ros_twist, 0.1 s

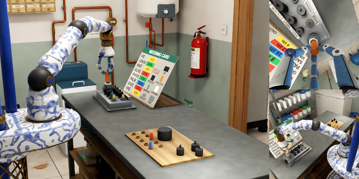R 509 405 157, 0 1 -100, -37 93 1, 21, tips 0 -18 146, 17 10 146, -16 9 147. Base. Camera -233 -1672 620, 39 89 -25, 91 -41 -2

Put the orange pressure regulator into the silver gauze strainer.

twist: {linear: {x: 0.004, y: -0.003, z: -0.012}, angular: {x: 0.00, y: 0.00, z: 0.00}}
gripper: {position: 0.006}
thumb: {thumb_x: 0.000, thumb_y: 0.000, thumb_z: 0.000}
index: {index_x: 0.000, index_y: 0.000, index_z: 0.000}
middle: {middle_x: 0.000, middle_y: 0.000, middle_z: 0.000}
cmd_vel: {linear: {x: 0.000, y: 0.000}, angular: {z: 0.00}}
